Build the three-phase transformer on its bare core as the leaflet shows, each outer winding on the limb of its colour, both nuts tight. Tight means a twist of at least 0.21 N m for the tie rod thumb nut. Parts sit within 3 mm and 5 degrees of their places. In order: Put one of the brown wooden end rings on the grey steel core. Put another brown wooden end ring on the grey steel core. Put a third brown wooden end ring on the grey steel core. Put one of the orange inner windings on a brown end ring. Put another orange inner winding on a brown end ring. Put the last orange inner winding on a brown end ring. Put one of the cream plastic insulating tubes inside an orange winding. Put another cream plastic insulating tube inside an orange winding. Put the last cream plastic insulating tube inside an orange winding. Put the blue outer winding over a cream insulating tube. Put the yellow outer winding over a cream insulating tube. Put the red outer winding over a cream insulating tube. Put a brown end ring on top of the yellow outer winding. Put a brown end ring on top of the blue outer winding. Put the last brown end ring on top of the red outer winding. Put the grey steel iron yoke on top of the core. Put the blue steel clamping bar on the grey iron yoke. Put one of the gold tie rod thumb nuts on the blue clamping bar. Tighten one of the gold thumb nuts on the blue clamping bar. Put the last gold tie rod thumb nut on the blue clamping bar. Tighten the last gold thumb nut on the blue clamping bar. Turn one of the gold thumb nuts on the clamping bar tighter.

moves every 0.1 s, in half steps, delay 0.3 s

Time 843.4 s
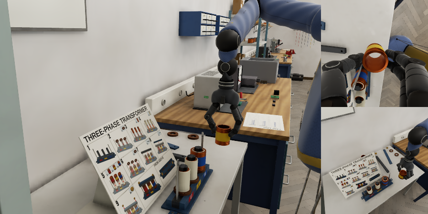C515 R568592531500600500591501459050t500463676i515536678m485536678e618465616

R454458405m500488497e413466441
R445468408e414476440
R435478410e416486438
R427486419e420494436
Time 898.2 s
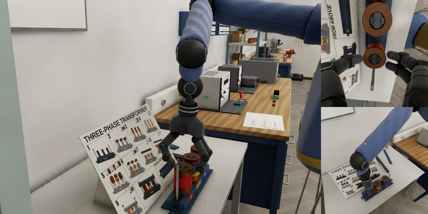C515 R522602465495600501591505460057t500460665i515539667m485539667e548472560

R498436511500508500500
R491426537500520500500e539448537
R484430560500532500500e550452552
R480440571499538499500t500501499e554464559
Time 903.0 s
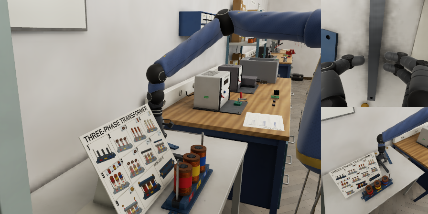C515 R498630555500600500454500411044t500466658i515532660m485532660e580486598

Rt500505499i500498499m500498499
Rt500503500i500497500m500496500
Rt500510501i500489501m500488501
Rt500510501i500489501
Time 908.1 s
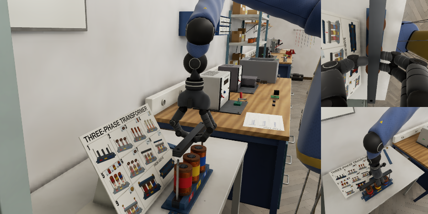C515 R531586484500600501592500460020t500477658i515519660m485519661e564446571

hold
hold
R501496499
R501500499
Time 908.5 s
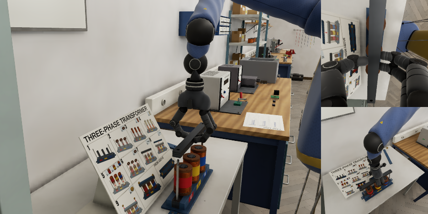C515 R531587484500600500592500460020t500477658i515519660m485519661e564446571

R501500499
R500500497e500504500
R503500497e500506500
R503500497e502506504
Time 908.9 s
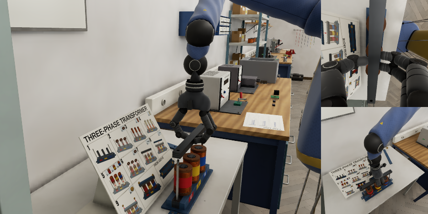C515 R531588485500600500592500460020t500477658i515519660m485519661e564447571

R503500497e502506504
R501500499e502506504
R500498497e502506504
R500498497e502506504
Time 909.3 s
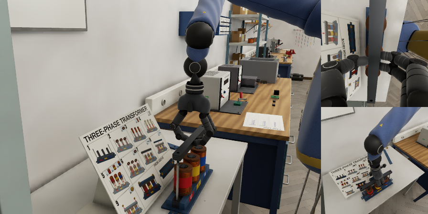C515 R531590485500600500592500460020t500477658i515519660m485519661e563448571

Rt500516491i500485491m500483491e503502503
hold
hold
hold
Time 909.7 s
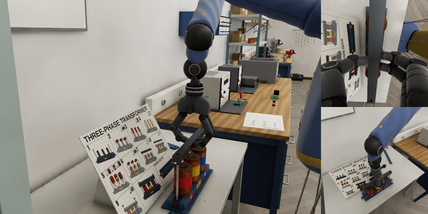C515 R531591485500600500592500460020t500477658i515519660m485519661e563449571

R501492496
R501496496
R503500497
R501502499
R500500497
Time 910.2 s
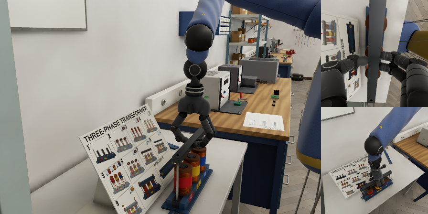C515 R531592485500600500592500460020t500477658i515519660m485519661e563450571

R501500496
R501500496
R503500497e500506503
R501498496e500500500
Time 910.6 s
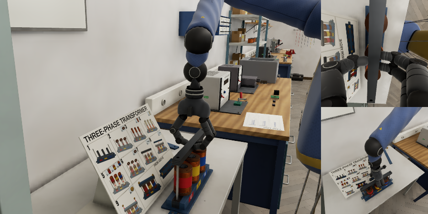C515 R531593485500600500592500460020t500477658i515519660m485519661e562451571

R501498496e500502500
Re503504505
hold
hold
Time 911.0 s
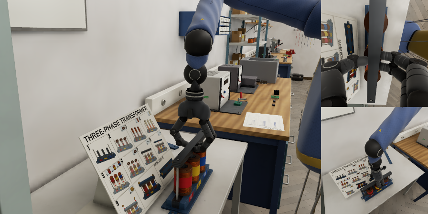C515 R532595485500600500592500460020t500477658i515519660m485519661e561452571

R500502497
R500512497e496514502
R500516497e496518504
R500512497e497516503
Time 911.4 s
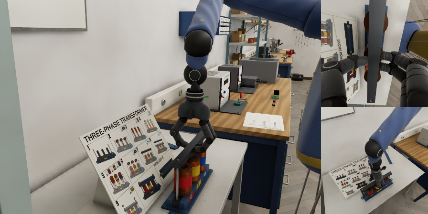C515 R532596485500600500592500460020t500477658i515519660m485519661e561453571

R501508499499500501500e502512504
R501502499e503504503
R501496499e503506503
Re503504503
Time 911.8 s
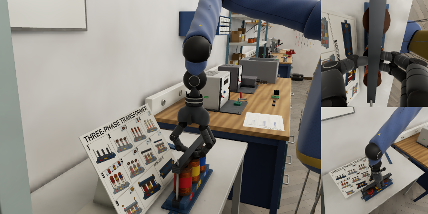C515 R531601485500600500592500460020t500477658i515519660m485519661e560457571

hold
hold
R500500497t500512494i500489494m500487493
Rt500504498i500496498m500495498
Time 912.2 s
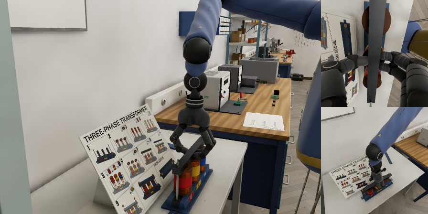C515 R532601485499600500592500460020t500477658i515519660m485519661e560457572

Rt500499500i500501500m500501500
Rt500498500i500502500m500502500
Rt500497500i500503500m500503500
Rt500496500i500504500m500504500
Rt500490501i500512500m500513499
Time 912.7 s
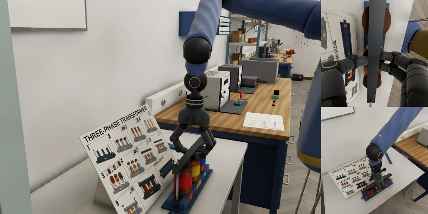C515 R532602485499600499592500460022t500475658i515520660m485519661e560458572

Rt500494500i500510500m500510499
Ri500506500
hold
hold
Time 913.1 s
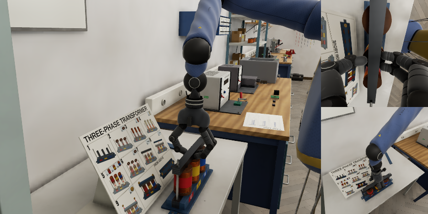C515 R531602485499600499592500460033t500470658i515525660m485525661e560458572

hold
R500492497
R500472497m500499500
R503450500500498500500e522460506
R508430518500494500500
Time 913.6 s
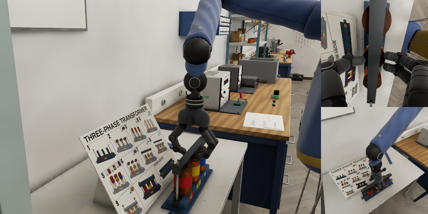C515 R531602485499600499592500460043t500466658i515531660m485532660e560458572

R511424542501488499500
R514438571501480499500
R514464593500474500500e583470566
R507484603500470500500e583484569
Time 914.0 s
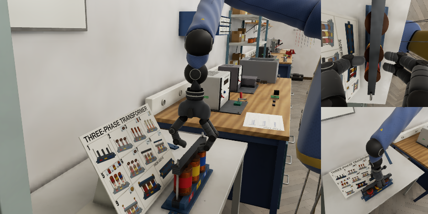C515 R532595485499600499592501461042t500466658i515531660m485531660e564450573

R497494605500468500500e576494560
R487502604501468499500e567504554
R482506602501468499500e556508545
R473510602503466500500e547508537
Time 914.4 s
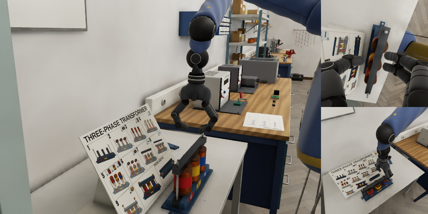C515 R534584502499600499597501475042t500466658i515531660m485531660e580442586

R466512598501466501500e538508529
R460516596501468501500e528510523
R456518595501468501500
R453520592503468503500e516534525
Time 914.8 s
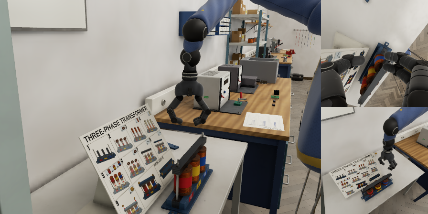C515 R530586527500600499600500503042t500466658i515531660m485531660e593443595

R451522591501468501500e512552529
R451524591503470500500e503552524
R448524591503470503500e501558523
R448526588503468503500e494554516
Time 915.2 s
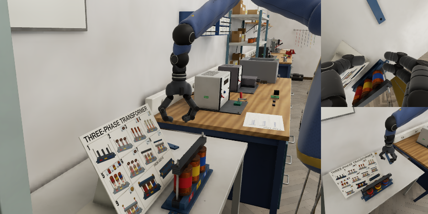C515 R522589545500600499597500523042t500466658i515531660m485531660e598446600

R450528586501468501500e492556515
R451528588501468501500e488556511
R454532588503470503500e483548504
R457532587503470503500e482550502
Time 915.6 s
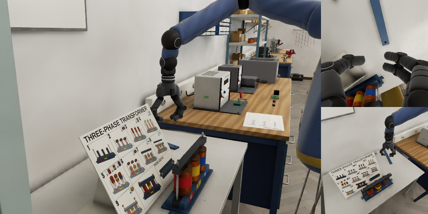C515 R510596566500600499588500547042t500466658i515531660m485531660e598457604

R461532583503472503500e483556504
R472532564501478501500e485548502
R483526543503484503500
R493512520
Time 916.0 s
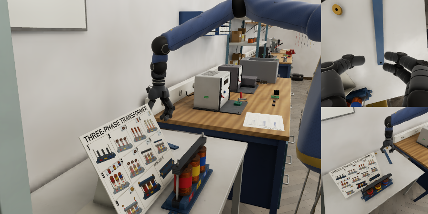C515 R500602586501600499575500566042t500466658i515531660m485531660e595467606

hold
R501496496501500501500
hold
R498500496
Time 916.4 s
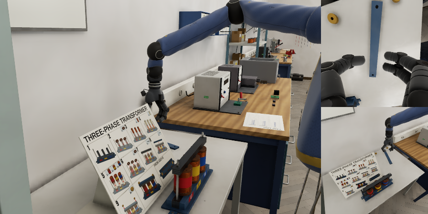C515 R496608597500600499566500575042t500467658i515531660m485531660e594473606

R498514496
R497530497
R499554499
R500572500
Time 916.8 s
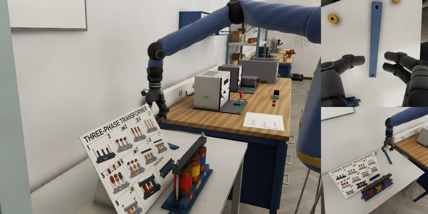C515 R496608596500600500566500575042t500467658i515531660m485531660e594473606

R501580499
R501574499
R503558497
R503538497
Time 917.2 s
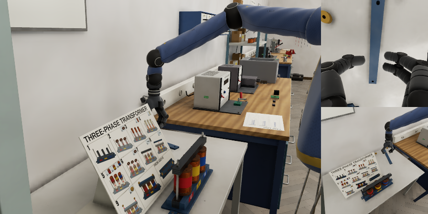C515 R495619596500600500566500575042t500467658i515531660m485531660e591480605

R500514497
hold
Rm500501501
hold
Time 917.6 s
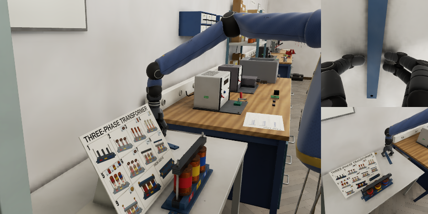C515 R495632597500600500567500575042t500467658i515531660m485531660e589488605

Rt500505501i500496501m500496501
Rt500513500i500488500m500488500
R501500496t500512500
Rt500502500i500488500m500488500
Rt500502497i500496498m500496498
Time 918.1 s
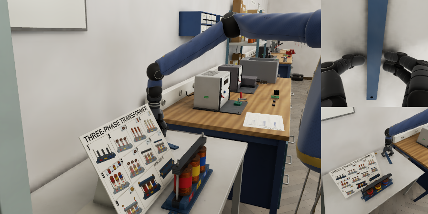C515 R495633597500600500567500575041t500468658i515531660m485531660e588489605

Rt500510493i500492495m500492495
Rt500518490i500489493m500489493
Rt500516492
Rt500518492i500485494m500485494
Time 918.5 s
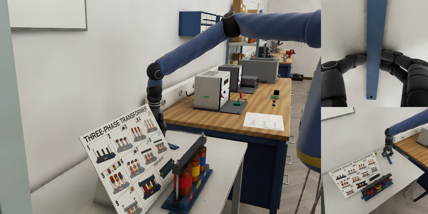C515 R495632597499600500567500575028t500472659i515523661m485523661e589488605

hold
hold
R501494496501500499500t500518491
R501488496
R501476496
